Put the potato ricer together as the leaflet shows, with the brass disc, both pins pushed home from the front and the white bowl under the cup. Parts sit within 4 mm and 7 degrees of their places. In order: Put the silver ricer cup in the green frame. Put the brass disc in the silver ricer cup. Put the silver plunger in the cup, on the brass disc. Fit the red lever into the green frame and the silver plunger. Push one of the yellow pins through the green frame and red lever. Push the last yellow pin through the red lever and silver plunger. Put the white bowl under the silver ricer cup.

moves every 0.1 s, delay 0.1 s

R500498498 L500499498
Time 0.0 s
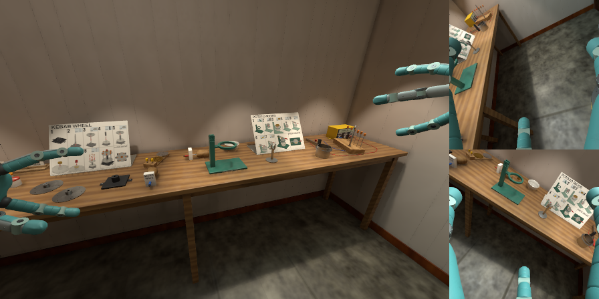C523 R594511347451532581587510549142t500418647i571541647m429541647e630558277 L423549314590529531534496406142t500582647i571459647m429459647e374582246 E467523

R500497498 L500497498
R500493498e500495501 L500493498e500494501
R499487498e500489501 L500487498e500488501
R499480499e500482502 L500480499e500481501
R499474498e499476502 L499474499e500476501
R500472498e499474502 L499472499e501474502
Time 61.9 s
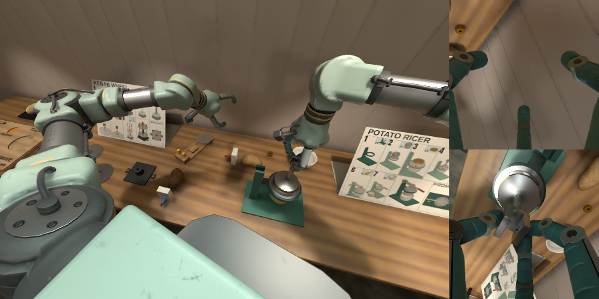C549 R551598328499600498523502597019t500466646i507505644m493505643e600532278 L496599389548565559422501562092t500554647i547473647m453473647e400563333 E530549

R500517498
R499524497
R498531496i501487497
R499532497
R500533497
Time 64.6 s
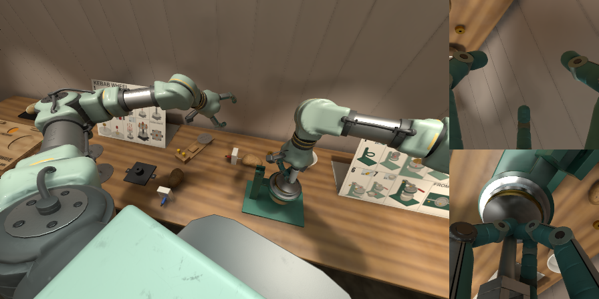C549 R550619327500600497518503598004t500484643i499494639m505506642e600547280 L496599389548565559422501562092t500554647i547473647m453473647e400563333 E530549

R500502496t500518490
hold
Ri478493482
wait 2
R501500498t500515492i484494487m516486482
R500499498t500498500i505506501m496498497
R499498499t500478504i531521508m469513505
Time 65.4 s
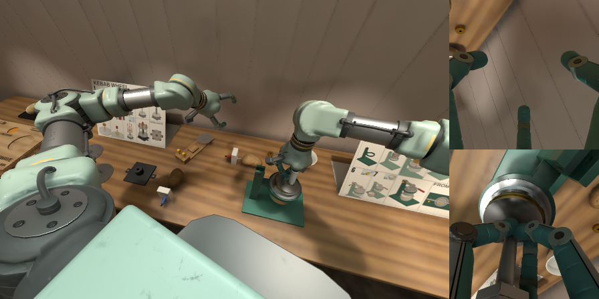C549 R549620327499600497516503599005t500484643i499494639m505507642e600548280 L496599389548565559422501562092t500554647i547473647m453473647e400563333 E530549

R498496500t500474504i536524508m463514505
R497495501t500477503m462516503
R497494500i518513501m468513498
R498495500m485504499
R500495499m497499500
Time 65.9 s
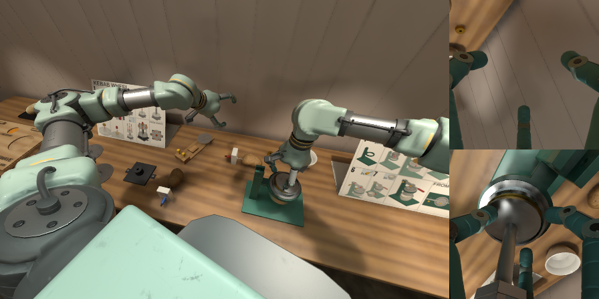C549 R548619327500600497516503599073t500456647i535519647m458525646e599547281 L496599389548565559422501562092t500554647i547473647m453473647e400563333 E530549

Rm504497501
R501496499i501501500m504498501
hold
R500496498
R501497498e499504501
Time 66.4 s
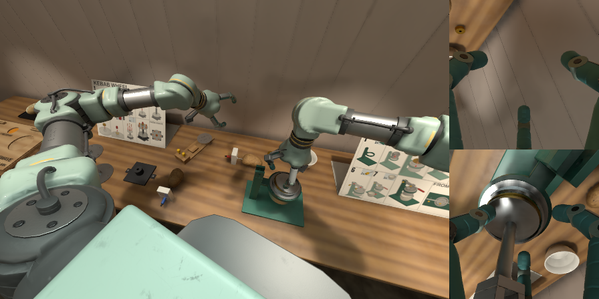C549 R548618328499600497516503599074t500455647i538522647m460523647e599547281 L496599389548565559422501562092t500554647i547473647m453473647e400563333 E530549

R502496497500501500500
R504497496500503501500
R506496495499505502500
R507495494499507504500
R508495494499508504500
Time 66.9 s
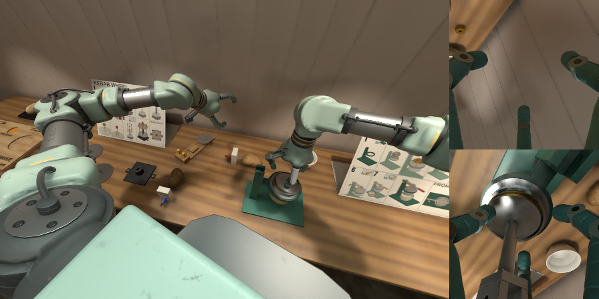C549 R549617327498600497520504598074t500455647i539522647m461523647e601546280 L496599389548565559422501562092t500554647i547473647m453473647e400563333 E530549

R508495493499508504500
R509495493498508504500
R509494494498508504500
R509492495498509504500
R509488498499509504500
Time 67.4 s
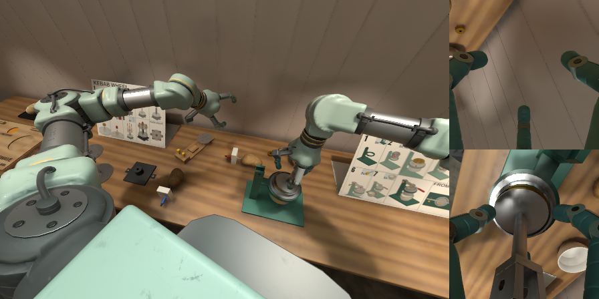C549 R552616325493600495529507595074t500455647i539522647m461523647e604546277 L496599389548565559422501562092t500554647i547473647m453473647e400563333 E530549

R508483500499509504500
R508479502498509505500
R508476503498508505500
R507476503498507504500
R506478504499506503500
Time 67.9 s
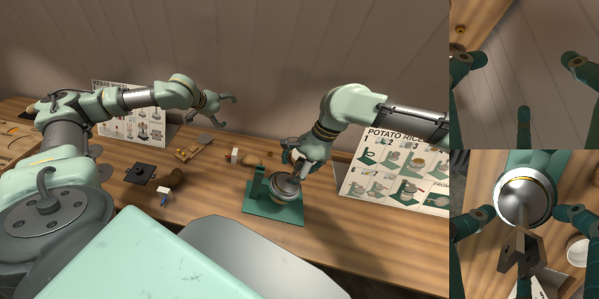C549 R555609326485599494541512590074t500455647i539522647m461523647e608541274 L496599389548565559422501562092t500554647i547473647m453473647e400563333 E530549

R506481504
R505484504
R504488502
R503491501
hold
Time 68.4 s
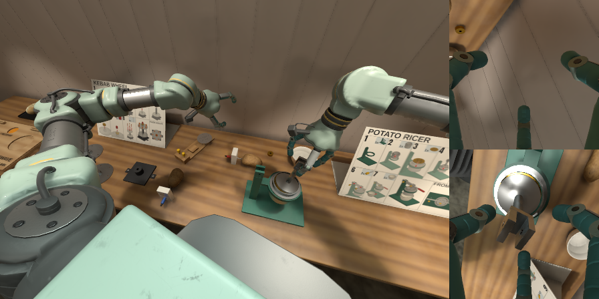C549 R557602328483598494545513588074t500455647i539522647m461523647e607538273 L495599389548565559422501562092t500554647i547473647m453473647e400563333 E530549

hold
hold
hold
R500498499t500505500i495498500m504497500
R499498499
R499497499t500506500i495497500m504498500
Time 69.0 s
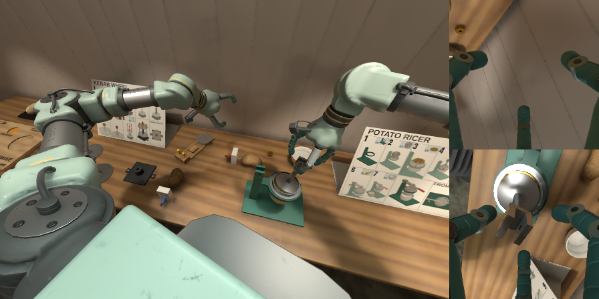C549 R557601328483598494545513588067t500459647i535521647m463521647e607537273 L495599389548565559422501562092t500554647i547473647m453473647e400563333 E530549

Rt500506500i495497500m505498500
R499498499t500506500i495497500m505498500
Rt500506500i495497500m505497500
Rt500506500i495497500m505497500
Rt500501500i495497500m504497500
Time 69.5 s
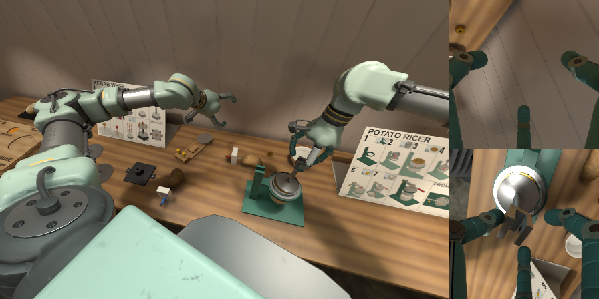C549 R557601328483598494545513588051t500467647i528517647m470518647e607537274 L496599389548565559422501562092t500554647i547473647m453473647e400563333 E530549

Ri495497500m504497500
Ri495497500m505497500
Ri495497500m505497500
Ri495497500m505497500
Ri495497500m505497500
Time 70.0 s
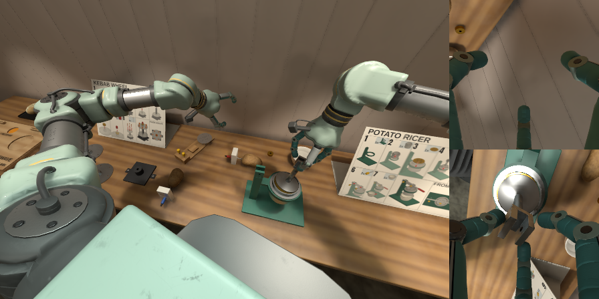C549 R557601328483598494545513588042t500467647i522513647m476514647e607537274 L496599389548565559422501562092t500554647i547473647m453473647e400563333 E530549

Ri495497500m505497500
Ri495497500m505497500
Ri497498500m505497500
Ri500499499m505497500
Rm505497500
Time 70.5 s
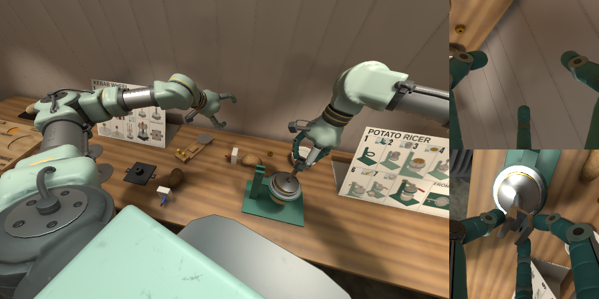C549 R557601328483598494545513588033t500466647i517510647m483510647e607537274 L496599389548565559422501562092t500554647i547473647m453473647e400563333 E530549

Rt500505499i494496498m504498498
Rt500512496i486492493m510494493
Rt500518494i479488489m516490489
Rt500519493i482487489m515489490
Rt500519493i491488493m510489493
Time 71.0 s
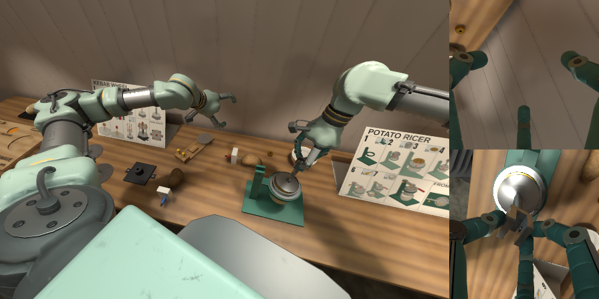C549 R557601328483598494545513588020t500468647i506509643m492508643e607537274 L496599389548565559422501562092t500554647i547473647m453473647e400563333 E530549

Ri495488495m507489494
Rt500518494i495487495m507488495
Rt500518493m506487494
Ri495486494
hold
Ri496486494m505487494
hold
Ri497486495m504487495
hold
R500497498t500520493i498486495m503487495
R500495498500499500500
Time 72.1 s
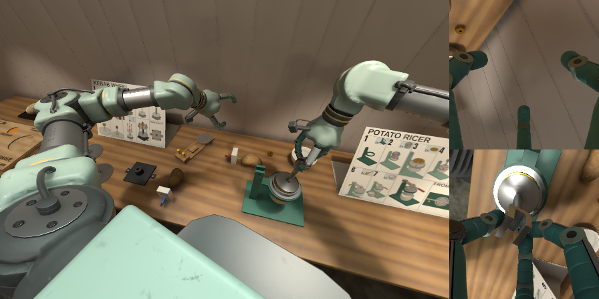C549 R557601328483598494545514588019t500467647i506507644m492506643e607537274 L496599389548565559422501562092t500554647i547473647m453473647e400563333 E530549

R499490498501498499500i499486495m502487495
R498486497501496498500
R494482497503493495500t500521492i500487496m501486495
R491481496504490492500
R488480495505487490500t500519493i488491491m511492492
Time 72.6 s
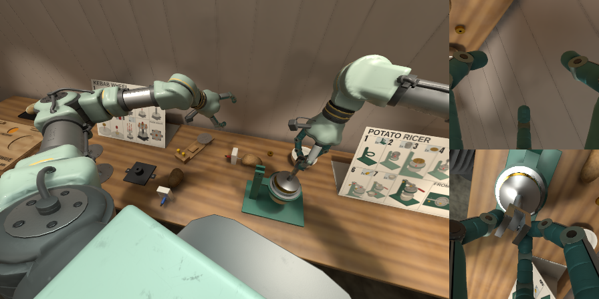C549 R556598328485599494542512590019t500467647i507506644m492506643e606534274 L495599389548565559422501562092t500554647i547473647m453473647e400563333 E530549

R487481495505486490500
R489485495505487491500
R492489496504491493500
R496493496502494496500
hold
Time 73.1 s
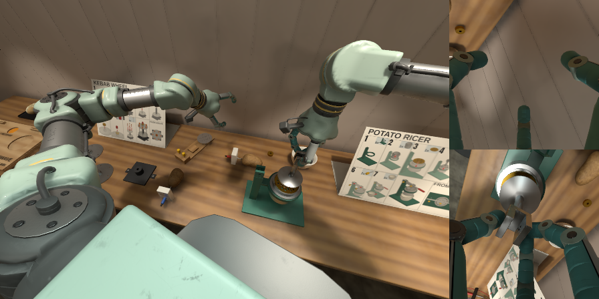C549 R552592327499600499526501596018t500468646i506507643m493507643e601527276 L496599389548565559422501562092t500554647i547473647m453473647e400563333 E530549

hold
R500498498
hold
Ri490489492m510489492
R504497496500501500500 L502497496499498500500
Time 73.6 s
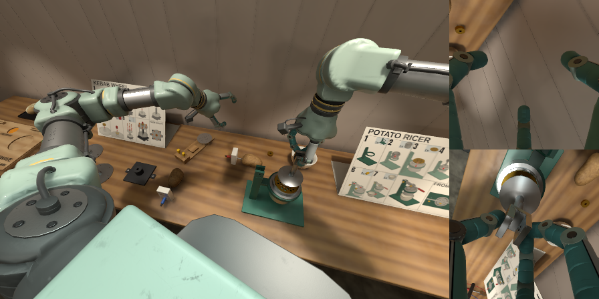C549 R551591327500600500524500597018t500468646i506507643m493507643e600526276 L496599389548565559422501562092t500554647i547473647m453473647e400563333 E530549

R511496493500502500500 L507494491498497500500
R524493486500503500500e519501485 L515489482494493500500
R538490477500505500500e530500474 L524485473490490500500
R550488468 L531482466486486500500
R556488461500503500500 L535482461484484500500
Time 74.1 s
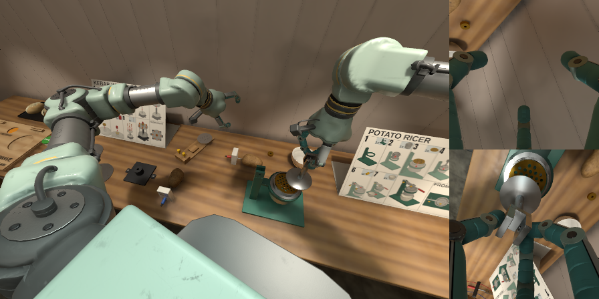C549 R560589322500600500528500596018t500468646i506507643m493507643e606526271 L500596384544569557417506556092t500554647i547473647m453473647e405562336 E530549

R555494457 L537484458483483500500
R550503456500498500500 L537485457483482500500
R540511461500496500500i491488492m509489492 L538488456482482500500
R528515470500495500500 L538489456482482500500
R517513481 L540492455482482500500
